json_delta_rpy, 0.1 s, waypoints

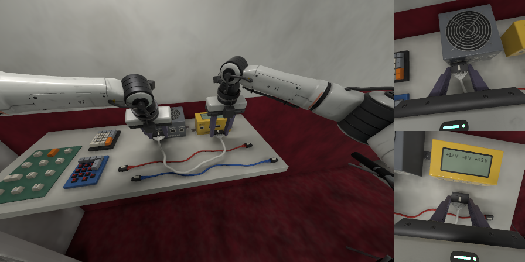R 581 -143 49, 19 2 -98, 8 -100 0, 51. L 591 107 51, 49 3 -87, 6 -100 0, 51. Base. Head -6 37. Camera 156 -9 387, 80 -8 -60, -10 -100 0

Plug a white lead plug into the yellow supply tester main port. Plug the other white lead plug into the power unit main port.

{"right": {"position": {"x": 30.5, "y": 2.7, "z": -0.6}, "rotation": {"roll": -0.1, "pitch": -0.3, "yaw": 0.1}, "grip": 0.32}, "left": {"position": {"x": 7.4, "y": 0.1, "z": -0.5}, "grip": 0.33}, "base": {"forward": -0.3, "left": 0.0, "turn_left": 0.0}, "head": {"pan": -0.2, "tilt": -0.8}}
